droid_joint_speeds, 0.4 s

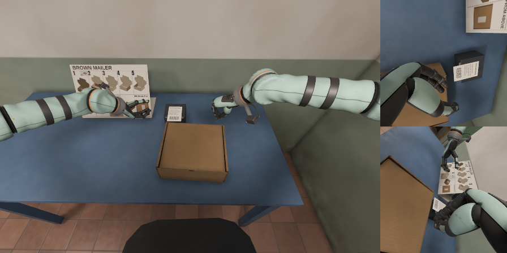R joints 74 64 -76 110 90 -46 12, 477 -120 286, 17 -2 -99, 44 90 5, 0, tips 12 34 103, 18 42 105, 3 41 105. L joints 65 61 -79 89 -87 33 -31, 578 166 250, 60 -79 -15, 9 -11 99, 29, tips 13 -18 105, 17 -60 105, 3 -60 105. Torso joints 374. Base. Head -2 49. Camera 80 -2 702, 64 -2 -77, -3 -100 0

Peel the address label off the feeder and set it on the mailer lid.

[0.00, 0.06, 0.01, 0.12, -0.08, -0.01, 0.11, 1.00, 0.000, 0.000, 0.000, 0.000, 0.000, 0.000, 0.000, 0.000, 0.000, 0.01, 0.08, -0.02, 0.14, -0.08, -0.05, 0.13, 0.63, 0.000, 0.000, 0.000, 0.000, 0.000, 0.000, 0.000, 0.000, 0.000, 0.000, 0.066, 0.000, 0.000, 0.00, 0.00]
